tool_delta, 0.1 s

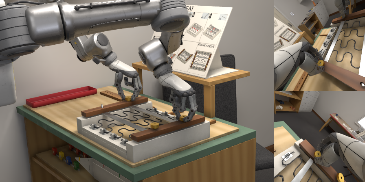R 128 483 1422, 0 100 0, 77 0 -64, 19, tips 16 33 134, 26 69 135, 6 66 135, -11 45 63. L -57 483 1687, 0 100 0, -100 0 5, 18, tips 16 -33 134, 27 -68 136, 6 -67 135, -11 -45 64. Base. Camera 592, -1 26 96, 100 5 0

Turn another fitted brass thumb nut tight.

R499500500500500503485t502529489i498485495m500490495r500501498 L500501500500500504485t502474489i496518493m500513494r500499498 B500500500
